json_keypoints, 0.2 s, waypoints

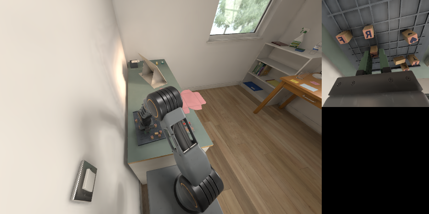R 470 164 37, 0 0 -100, 9 -100 0, 21. Base. Head -11 46. Camera 19 150 746, 68 -14 -72, -20 -98 0
{"arm": {"points": [469.5, 163.9, 157.2, 468.0, 184.3, 37.2, 471.7, 143.5, 37.2]}, "base": [0.0, 0.0, 0.000], "head": [-0.201, 0.800]}

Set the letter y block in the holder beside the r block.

{"arm": {"points": [469.7, 164.0, 155.8, 468.9, 178.4, 35.8, 471.4, 149.5, 35.8]}, "head": [-0.202, 0.798]}
